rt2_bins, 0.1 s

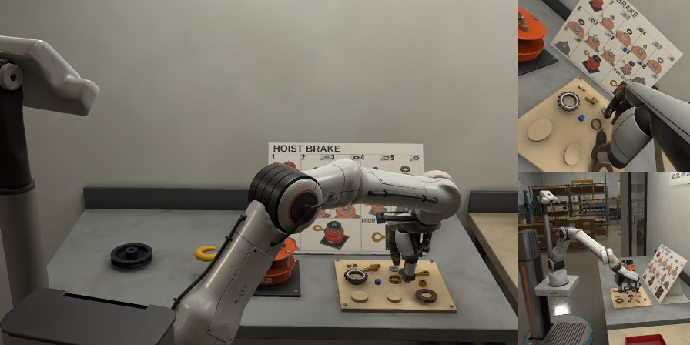R 675 -324 863, 0 0 -100, 94 34 0, 19, tips 24 38 155, 24 95 156, 9 62 105, -14 57 94, -31 56 85. Base. Camera -734 -375 1648, 90 26 -36, 27 -96 0

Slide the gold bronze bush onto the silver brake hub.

0 130 130 125 128 128 128 220 128 128 128 128 128 128 128 128 128 128 128 128 128 128 128 128 128 128
